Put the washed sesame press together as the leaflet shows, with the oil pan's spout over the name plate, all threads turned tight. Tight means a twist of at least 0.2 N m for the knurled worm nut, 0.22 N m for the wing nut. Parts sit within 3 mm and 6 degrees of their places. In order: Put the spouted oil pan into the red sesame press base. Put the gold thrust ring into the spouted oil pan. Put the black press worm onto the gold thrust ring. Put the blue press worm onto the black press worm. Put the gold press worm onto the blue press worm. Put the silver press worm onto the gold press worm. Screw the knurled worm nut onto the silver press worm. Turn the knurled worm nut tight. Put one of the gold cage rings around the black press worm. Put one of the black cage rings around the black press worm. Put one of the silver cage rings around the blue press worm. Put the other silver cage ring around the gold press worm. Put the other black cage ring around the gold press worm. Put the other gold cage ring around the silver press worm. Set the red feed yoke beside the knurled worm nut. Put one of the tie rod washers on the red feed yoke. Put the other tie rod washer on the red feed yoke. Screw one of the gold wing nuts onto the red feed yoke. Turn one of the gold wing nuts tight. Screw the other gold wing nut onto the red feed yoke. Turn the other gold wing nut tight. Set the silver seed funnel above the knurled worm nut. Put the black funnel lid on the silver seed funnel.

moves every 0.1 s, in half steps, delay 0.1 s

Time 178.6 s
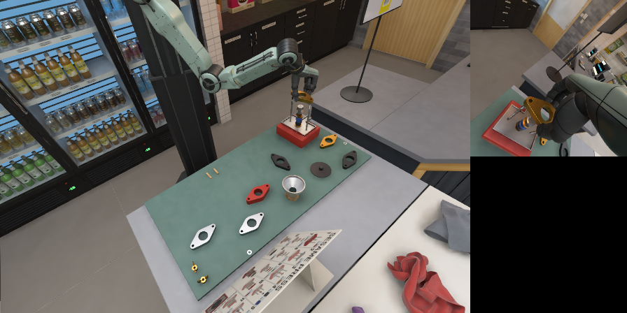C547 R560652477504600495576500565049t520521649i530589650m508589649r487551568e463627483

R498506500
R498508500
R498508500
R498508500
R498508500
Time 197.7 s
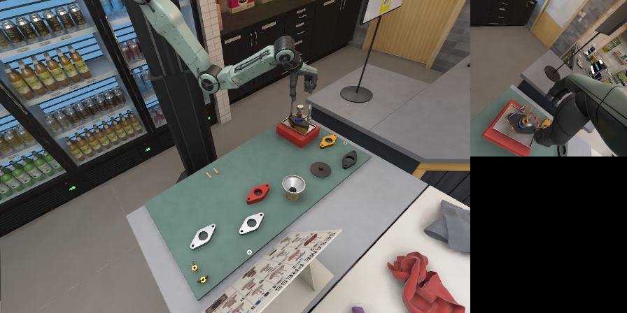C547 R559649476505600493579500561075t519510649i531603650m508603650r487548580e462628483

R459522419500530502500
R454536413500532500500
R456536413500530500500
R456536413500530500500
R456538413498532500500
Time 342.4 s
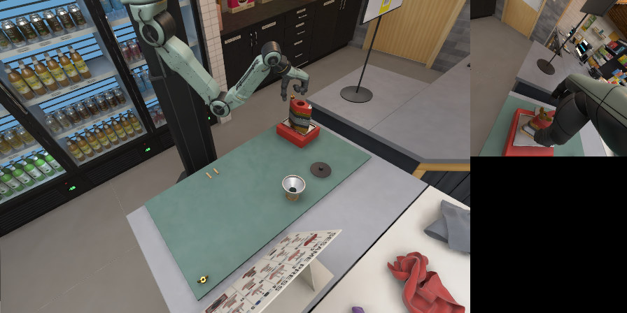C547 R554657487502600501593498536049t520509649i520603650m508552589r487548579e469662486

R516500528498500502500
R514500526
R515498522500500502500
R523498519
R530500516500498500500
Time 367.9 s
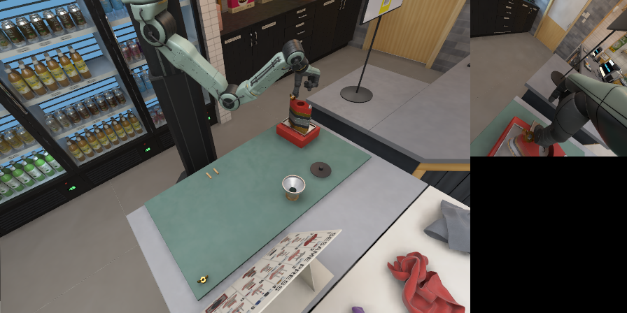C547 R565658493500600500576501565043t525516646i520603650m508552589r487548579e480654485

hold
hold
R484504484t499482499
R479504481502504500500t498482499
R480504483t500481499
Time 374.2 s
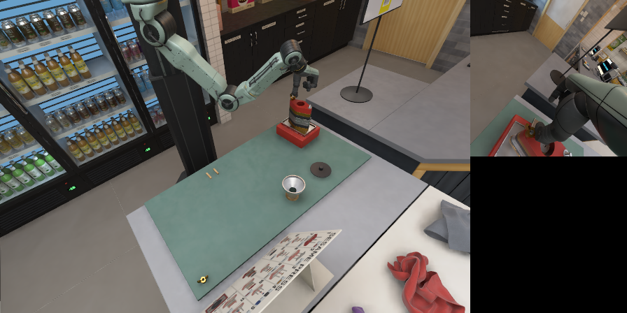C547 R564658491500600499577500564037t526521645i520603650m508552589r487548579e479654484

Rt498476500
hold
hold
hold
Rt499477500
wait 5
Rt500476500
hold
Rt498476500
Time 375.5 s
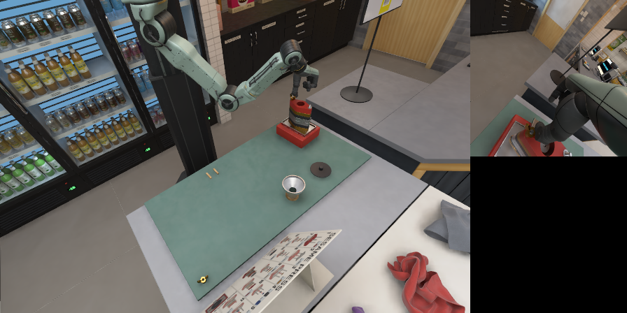C547 R564658491500600499577500564037t526521645i520603650m508552589r487548579e479654484

hold
Rt498477499
hold
Rt500476500
Rt498476500
hold
Rt498476500
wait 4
Rt499477499
hold
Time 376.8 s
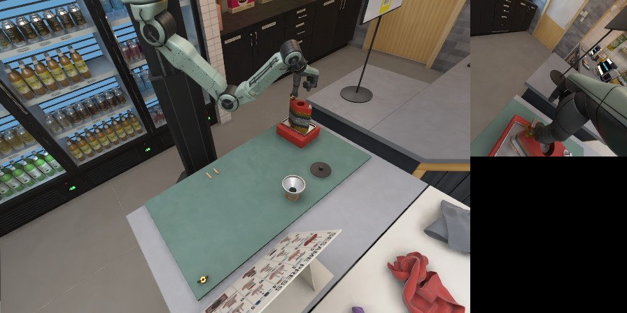C547 R564658491500600499577500563038t525521645i520603650m508552589r487548579e479654484

Rt500476500
Rt498476500
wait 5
Rt499477500
hold
hold
hold
hold
Rt500476500
Rt498476500
hold
Rt499477500
hold
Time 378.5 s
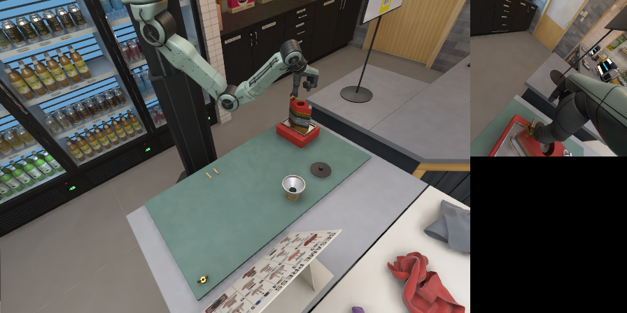C547 R564658491500600499577500564038t526521645i520603650m508552589r487548579e479654484

Rt497476500
Rt498476500
Rt499477499
Rt500476500
Rt498476500
Rt499477500
R497508494
R506508499502498500500
R510494503502496500500t500478500
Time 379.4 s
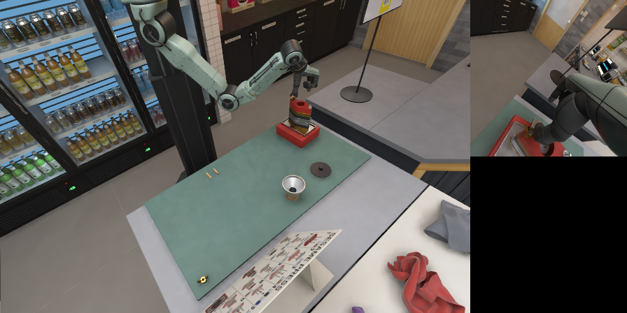C547 R564658492500600500577500564041t526518645i520603650m508552589r487548579e479654484

R510474503t498482499
R508464501t498487499
R502466500t498493499
R500478502t497507503
Rt497511503
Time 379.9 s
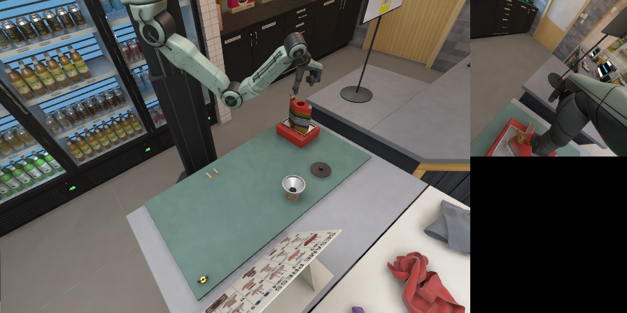C547 R567651492500600500576500565060t524499645i520603650m508552589r487548579e483650484

R500500502500498500500t496511503
Rt497504501
R498500498t498499501i500499500
R496500488500504500500t499501500i500495494
R494500473500508500500t500504497i500492489
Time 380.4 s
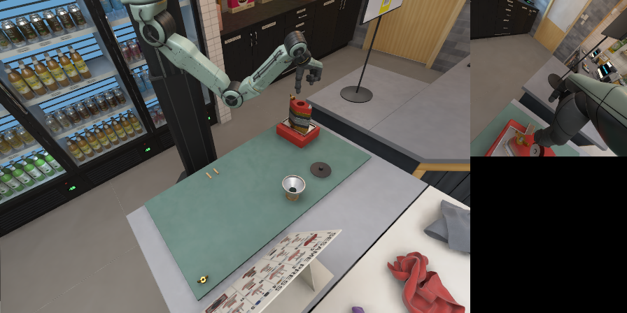C547 R566650492500600500576500565050t520508649i520602650m508552589r487548579e484649484

R489500447500514500500t500508490i501491485
R484500421500522500500t502510483i502492487
R479500404500526500500t502509484i502492492
R476500398500526500500t502508490i502492497
R474502397500526500500t501509496i501498499
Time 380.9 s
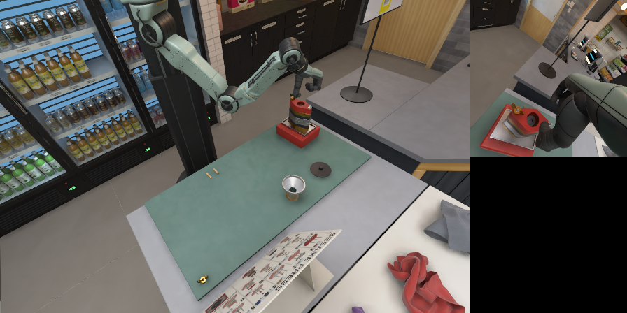C547 R562650473500600501587500550028t522522631i522586631m508552589r487548579e480651477

R472504399500526500500t500507499i500497500
R467508402498524500500t499497501i500498499
R463512402498520500500t500496500i500499500
R460512411498522500500t500501500i500499500
R459514421498528498500t500505499
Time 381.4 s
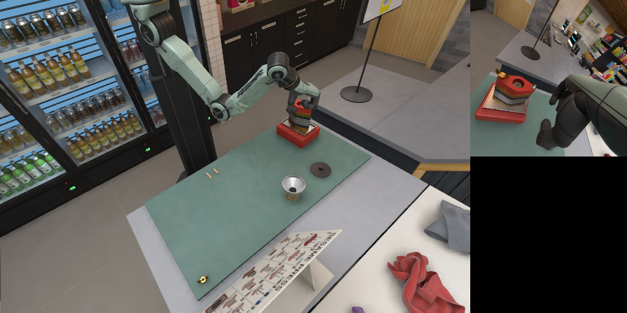C547 R554652445501600501596499529023t522525629i523583630m508552589r487548579e473653465

R456518427498532498500
R450522424500534500500t500501499i500497499m500500499
R445524419500532500500t500499500i500499500m500501500
R441528417498530500500
R441528417498528500500t501501500i500502500m500500501
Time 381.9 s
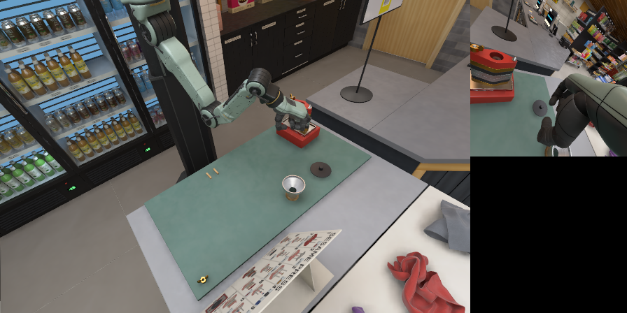C547 R540658423502600500600498499018t522529628i523581630m508553589r487548579e461658460

R441528417498528500500i500501500
R441528419498528500500
R441528419498528500500t500501500
R441528417498530502500
R441528417498530500500
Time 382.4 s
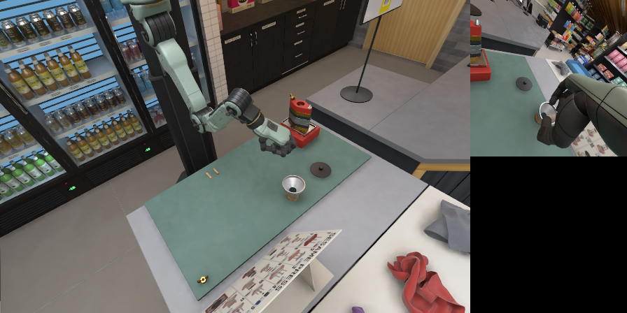C547 R523666400502600499596498472017t523531628i523582630m508552590r487548579e450662457

R441526417498528500500
R441526417498528500500
R441526417498528500500
R441528417498528500500
R441528417498530500500
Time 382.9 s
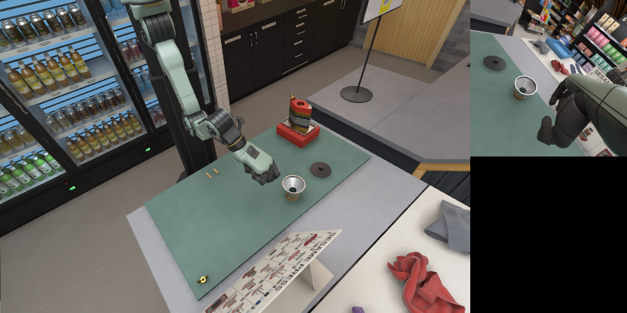C547 R506674376502600499585498447017t523531628i523582630m508552590r487548579e442663453

R441526417498530500500
R441526417498528500500
R443526417498528500500
R443526417498530500500
R443526417496530499500
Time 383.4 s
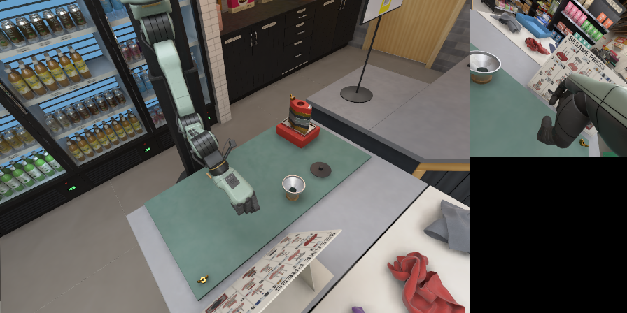C547 R490682353501600499567498425017t523531628i523582630m508552590r487548579e436661446

R441526417496528499500
R441528417498528500500
R443526417498530500500
R443526417496530501500
R441526417496528501500
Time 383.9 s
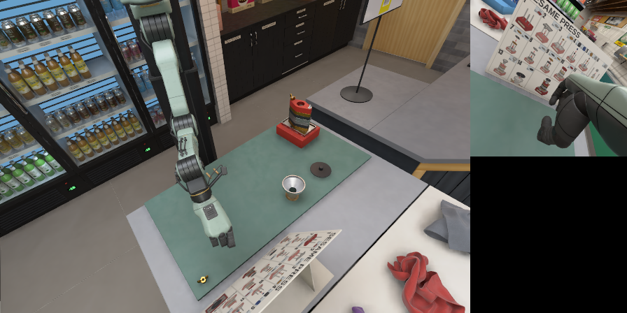C547 R473689330501600498543498410017t523531628i523582630m508552590r487548579e432655437

R443526417496528501500
R445524421496528501500
R448522424498526500500
R460518439498522500500
R474510459496516501500
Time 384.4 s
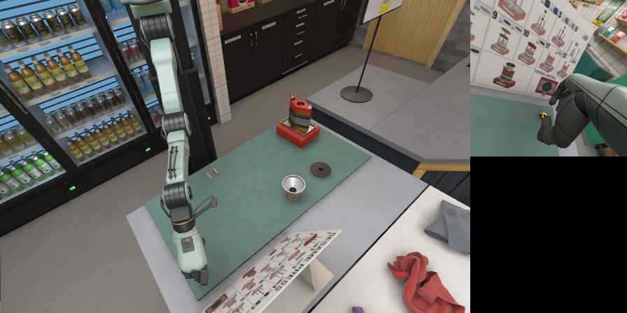C547 R457697308501600498519498402017t523531628i523582630m508552590r487548579e429643424

R487504480496508501500
R497500492
hold
hold
hold
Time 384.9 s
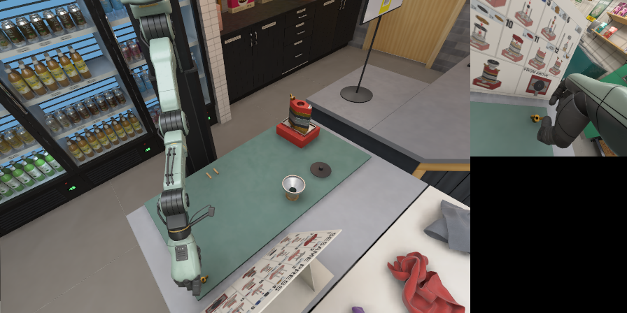C547 R454698304501600496514496401017t523531628i523582630m508552590r487548579e429638420

R502502500
R502510500
R502522500
R502540498500502500500
R502552498
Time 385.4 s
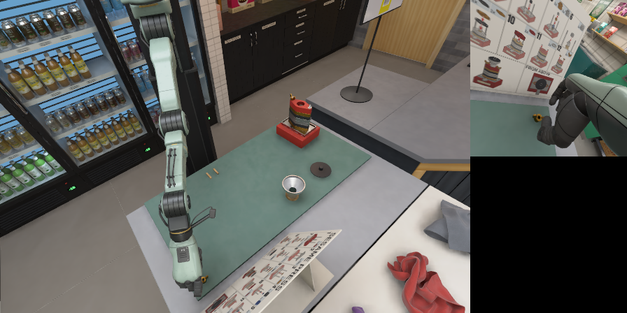C547 R455701304501600496513496401017t523531628i523582630m508552590r487548579e429637419

R502548500
R502536500
R500526500
R500516500
R500508500
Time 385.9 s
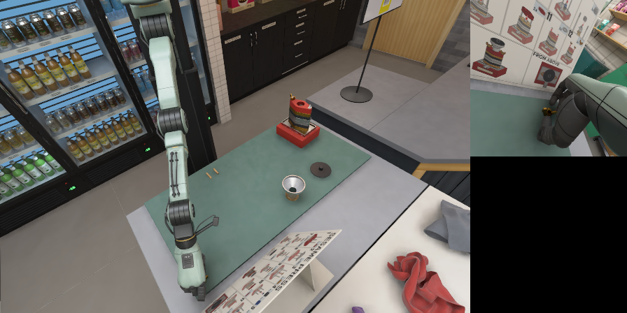C547 R455712303500600496513496401017t523531628i523582630m508552590r487548579e430632416

hold
hold
Rt500501500i500499500
Rt500504500i501495500
Ri500495500
Rt499504500i500495500
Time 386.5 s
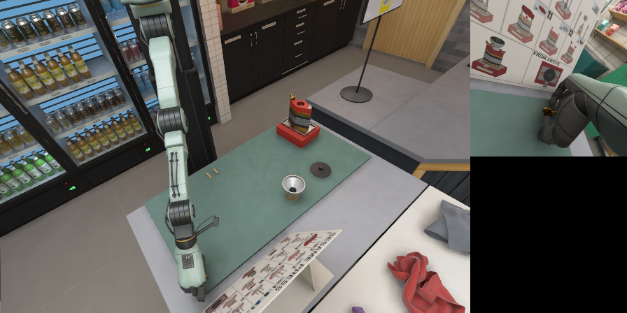C547 R455712303500600496513496401015t523532628i523580630m508552589r487548579e430632416

Ri500495500
Rt500502500i501495500
Rt500502500i500495500
Rt500497500i500495500
Ri500495500
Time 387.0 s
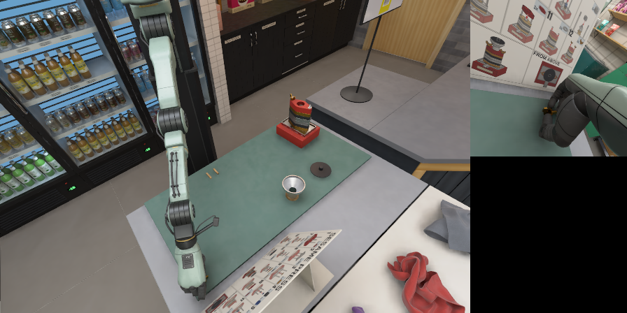C547 R455712303500600496513496401007t522537629i524572631m508552589r487548579e430632416

Ri501495500
Rt500501500i500499500
Rt500504499i500498498m500500499r500500499
Rt501506498i501497497m500500496r500500496
Ri501496497
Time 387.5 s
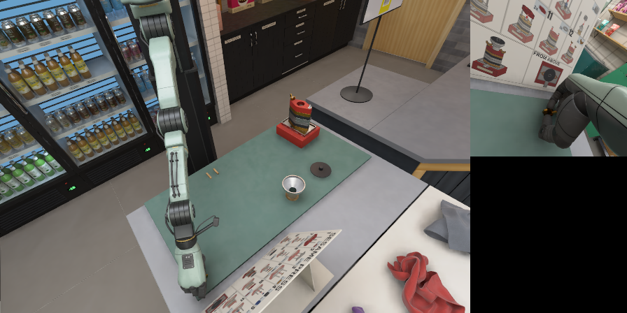C547 R455712303500600496513496401006t522535629i524568631m508552589r487548579e430632416

Rt500505498i501494498m500500496r500500496
Rm500500496r500500497
Rm500500496r500500497
Rm500500496r500501497
hold
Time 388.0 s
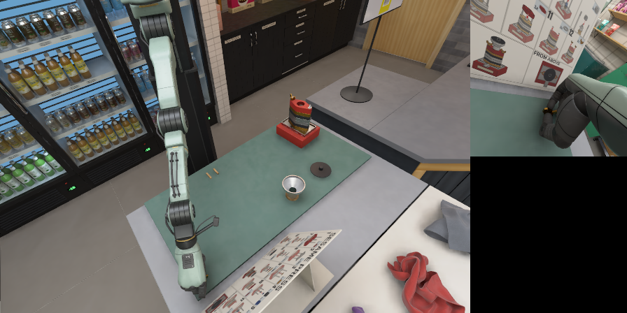C547 R455713303501600496513496401004t522538628i525568631m508552582r487548573e430632416

R500500500m500500496r500501497
R500490500e500492502
R500474500m500501497r500501497e500474502
R500458500e498466502
R498450502e499468506
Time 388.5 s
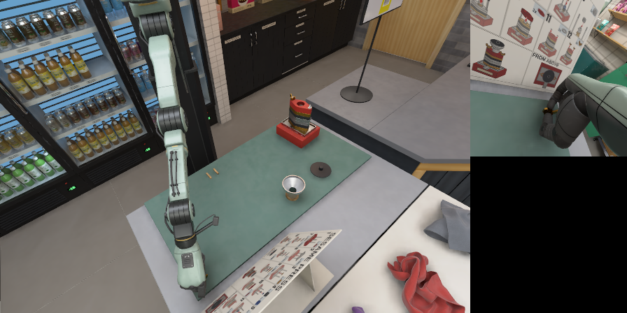C547 R455710303500600496513496401004t522538628i524568631m508553577r487550569e430630416

R498452500r500501499e499466504
R500458500e500462500
R502470500e501454496
R502484500e501460494
hold
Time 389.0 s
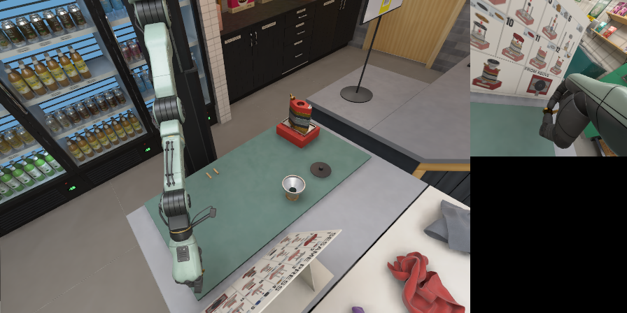C547 R455698304500600496513496401004t522538628i524568631m508553576r487551567e430619417

hold
hold
hold
R508496511500496500500
R515492524500492500500
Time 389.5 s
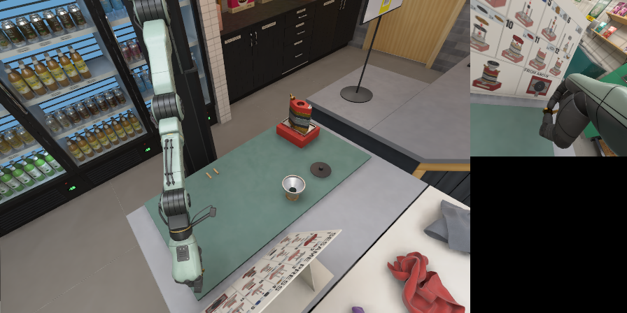C547 R455698303501600496513496401004t522538628i524568631m508553576r487551567e430617416

R525486535500488500500
R530482542500484500500
R533482548500480500500
R540480559500478500500
R547476568502474500500
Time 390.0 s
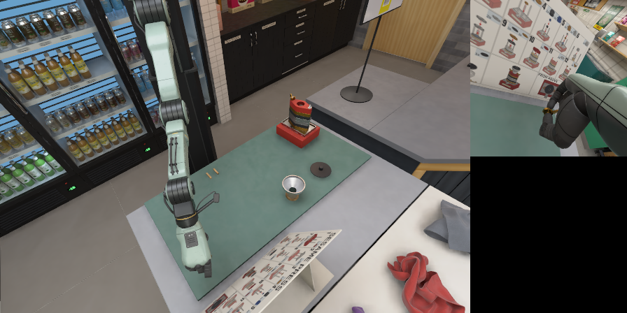C547 R462694313501600496526496403004t522538628i524568631m508553576r487551567e430632428

R552474576502470500500
R555472577502470500500
R557472579502470500500
R557472579502468500500
R557472581504468499500
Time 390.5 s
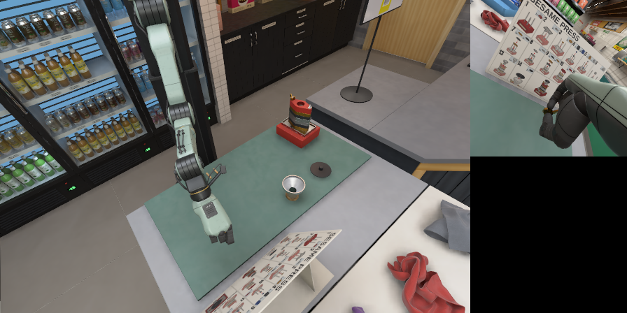C547 R476686334501600495550495414004t522538628i524568631m508553576r487551567e431644442

R557472581504470499500
R557472581502470500500
R557472581502468498500
R557472579504468499500
R557470579504468499500
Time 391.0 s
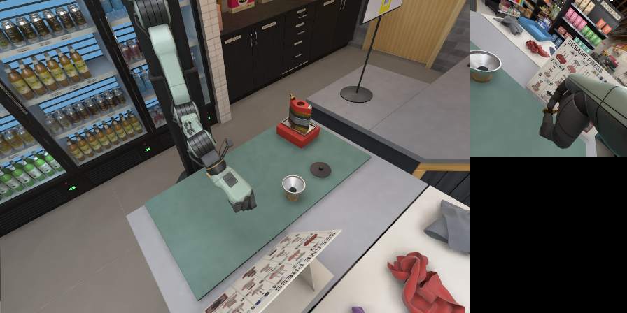C547 R493678359503600496575495434004t522538628i524568631m508553576r487551567e434650453

R559470579502468500500
R559470579502470500500
R557470581502470500500
R557472581502468500500
R557472579504468499500
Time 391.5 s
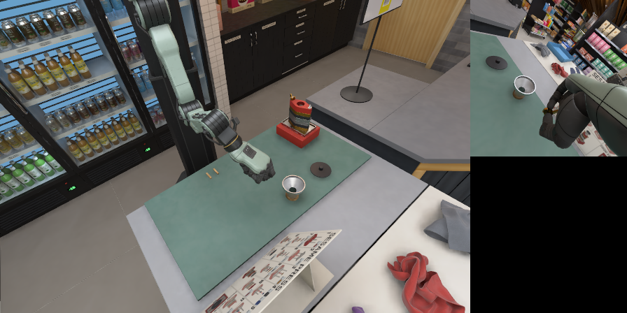C547 R507670380503600497590496456004t522538628i524568631m508553576r487551567e438651457

R559470581504468499500
R559470581502470500500
R557470581502470500500
R557470579502468500500
R559470579502468500500
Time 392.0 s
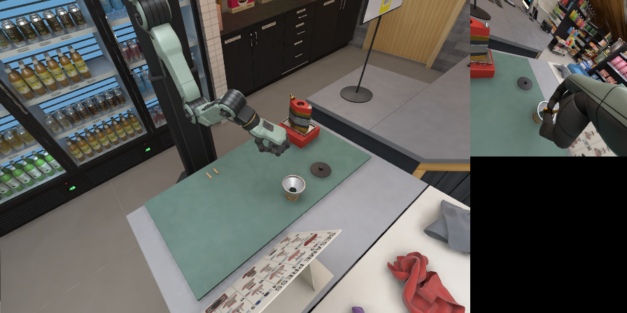C547 R523662402504600499599496485004t522538628i524568631m508553576r487551567e445651461

R557472577502468500500
R557474577502468500500
R552478570502466500500
R544482561502466500500
R545486563502470500500
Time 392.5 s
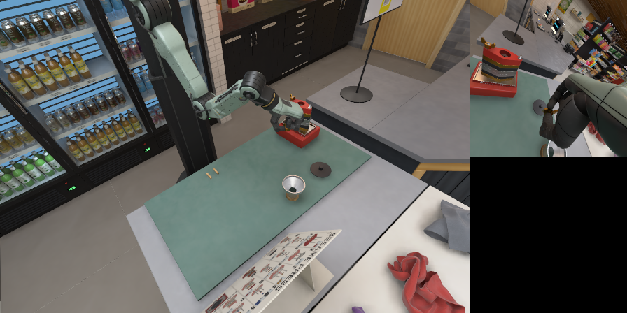C547 R538655424504600500599496516004t522538628i524568631m508553576r487551567e455647462

R550490572502476500500
R557494581502478498500
R560500585500476498500
R558506585500474500500
R557508581502472500500
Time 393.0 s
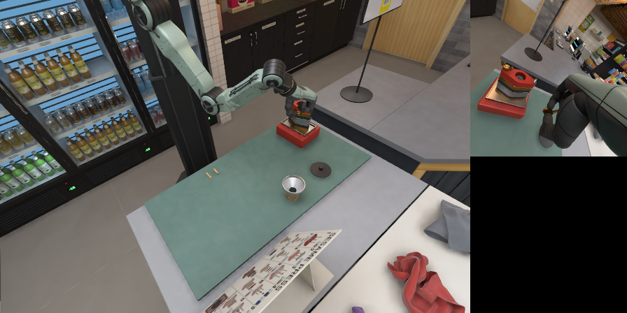C547 R553653444504600501591496541004t522538628i524568631m508553576r487551567e465644467

R555512577502470498500
R552514576502472498500t500503499i502493496m500501500
R542510559500478500500
R527506539500486498500
R513502519502492498500
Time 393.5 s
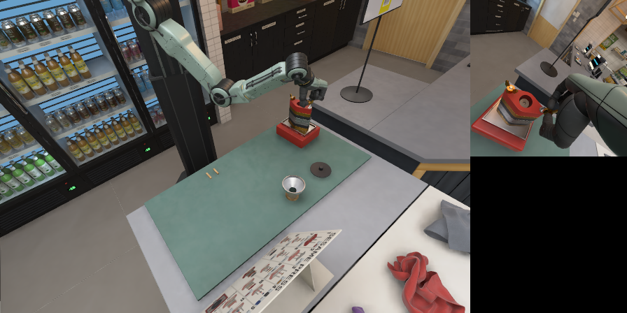C547 R567656465502600502578497563005t522538628i525568631m508554576r487551567e475638472

R503500504
hold
hold
hold
hold
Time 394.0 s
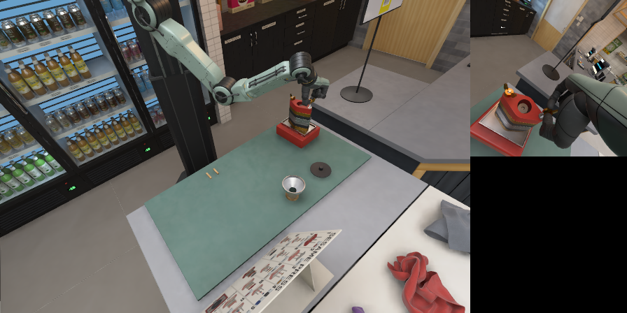C547 R569657468503600503575496565005t522537629i526568631m508554576r487551567e477638473

hold
hold
R500502500
R500504502
R502508502500500498500
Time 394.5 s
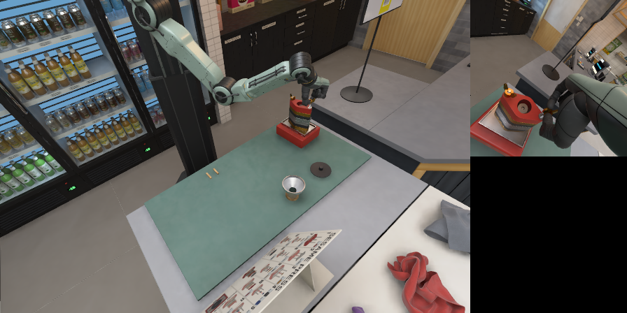C547 R569657468503600503576496565005t522537629i526568631m508554576r487551567e477638473

R502508502
R500508500
R500510500
R500510500
R500510500500500498500
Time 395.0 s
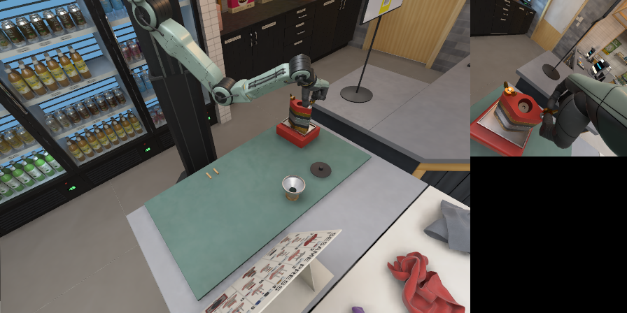C547 R570659468504600503576495565005t522537629i526568631m508554576r487551567e476639474

R500510500
R500508500
R500506500
R500506500
hold
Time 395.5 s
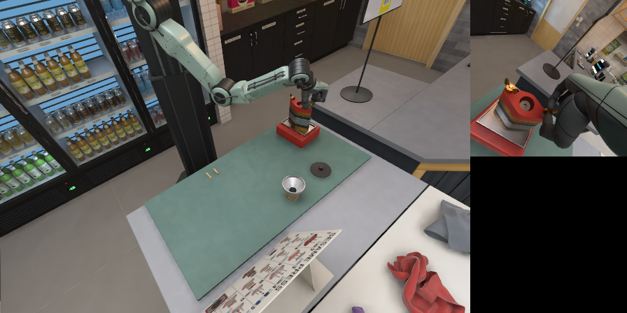C547 R570662468505600503575495565005t522537629i526568631m508554576r487551567e475640474

hold
Ri500495497
Rt500502499i500498499
Rt500499500i501500500
Ri501500500
Rt500499500i500501500
Rt500499500
Rt500498500i499502500
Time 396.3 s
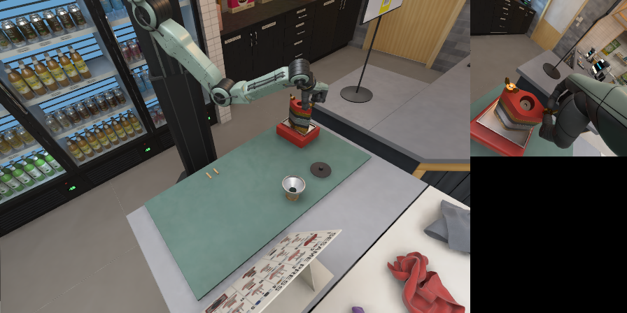C547 R570662468505600503575495565007t522536629i526569631m508554576r487551567e475640474

Rt500494500i499506500m500499502r500499502
Rt500491501i498511499m500499506r500498506
Rt500491501i498513499m500500507r500498509
Rt499491502i498512500m500500507r500498508
Rt497491507i498511503m500500506r500499506
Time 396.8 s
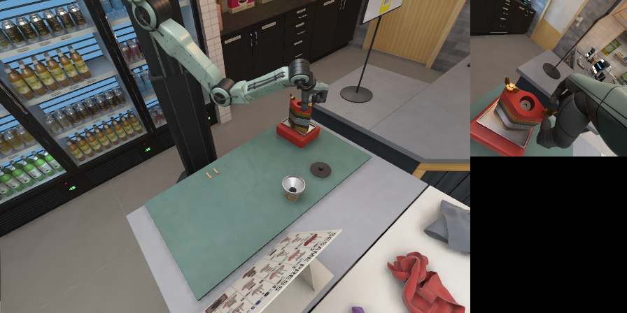C547 R570662468505600503575495565024t522525630i523583630m508554582r487549575e475640474

Rt497491513i497511509m500499506
Rt498491515i497510513r500500502
Rt502490511i498507515
Rt502493505i500503509
Rt501497502i500504505m500500501
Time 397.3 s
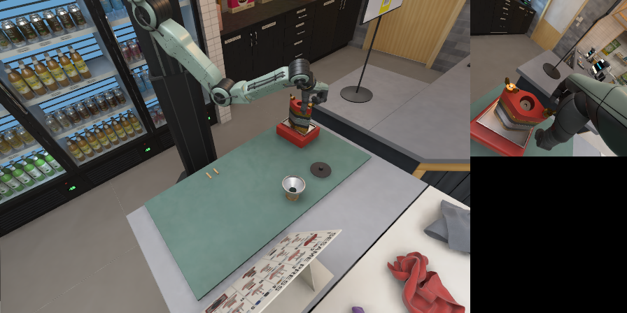C547 R570662468505600503575495565048t520509648i519600648m508552589r487548579e475640474

Rt499501500
Rt499501500
Rt499501500m500500501
R500500500
R500498500
R500496500
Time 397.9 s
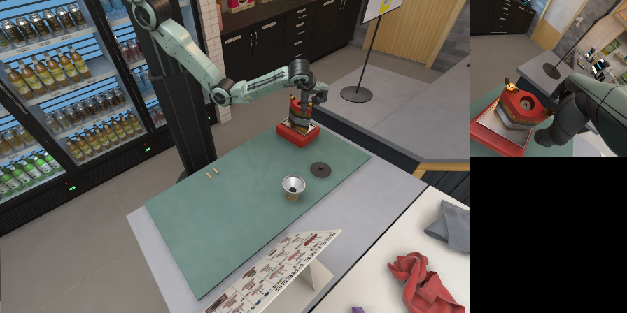C547 R570662468505600503575495565049t519509649i519603650m508552589r487548579e475640474

R500492500
R500486500500500502500
R500482500
R500478500
R500478502498500502500
